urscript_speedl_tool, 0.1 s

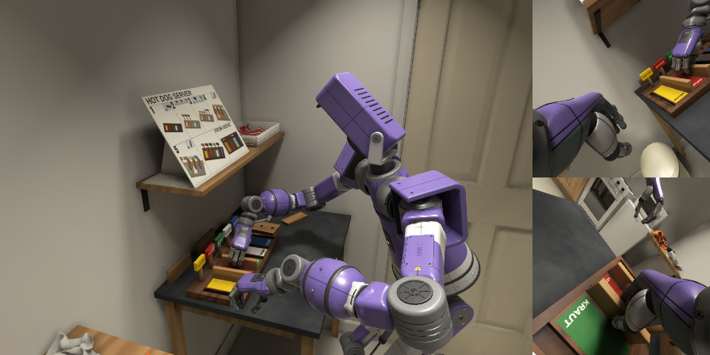R -118 740 1105, -25 97 3, -16 -1 -99, 12, tips 15 33 125, 21 60 125, 4 59 126, -13 56 122. L -63 650 758, -23 97 11, 88 26 -39, 25, tips 15 -27 124, 21 -67 125, 4 -67 126, -13 -67 122. Base. Camera 792, -1 34 94, 100 2 0

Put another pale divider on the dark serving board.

speedl(in_tool([0.000, 0.000, 0.000, 0.00, 0.00, 0.00]), a=5) # right
rq_move(214) # right
set_thumb([0.000, 0.000, 0.000]) # right
set_index([0.000, 0.009, 0.001]) # right
set_middle([0.000, 0.012, 0.001]) # right
set_ring([-0.001, 0.013, 0.001]) # right
speedl(in_tool([0.000, 0.000, 0.000, 0.00, 0.00, 0.00]), a=5) # left
rq_move(188) # left
set_thumb([0.000, 0.000, 0.000]) # left
set_index([0.000, 0.000, 0.000]) # left
set_middle([0.000, 0.000, 0.000]) # left
set_ring([0.000, 0.000, 0.000]) # left
set_base([0.000, 0.000, 0.00])
